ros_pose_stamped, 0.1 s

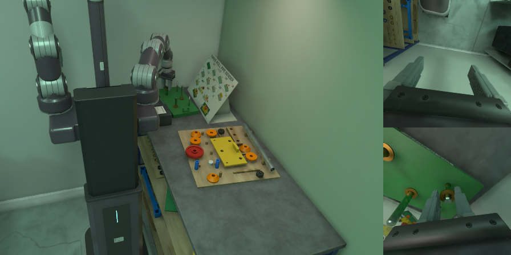R 551 -438 88, 7 -6 -100, 67 75 0, 32. L 386 208 367, 0 0 -100, 0 100 0, 94. Base. Camera -1200 84 1082, 75 -31 -58, -33 -94 8
right_pose: {position: {x: 0.5513, y: -0.4377, z: 0.0883}, orientation: {x: 0.357, y: 0.933, z: -0.016, w: 0.044}}
right_gripper: {position: 0.0320}
left_pose: {position: {x: 0.3865, y: 0.2082, z: 0.3665}, orientation: {x: 0.000, y: -1.000, z: 0.000, w: 0.001}}
left_gripper: {position: 0.0940}
base: {forward: 0.0000, left: 0.0000, turn_left: 0.000}

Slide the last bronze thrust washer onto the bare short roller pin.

right_pose: {position: {x: 0.5514, y: -0.4373, z: 0.0590}, orientation: {x: 0.357, y: 0.933, z: -0.016, w: 0.046}}
right_gripper: {position: 0.0000}
left_pose: {position: {x: 0.3868, y: 0.2081, z: 0.3665}, orientation: {x: 0.000, y: -1.000, z: 0.000, w: 0.002}}
base: {forward: 0.0001, left: 0.0000, turn_left: 0.000}
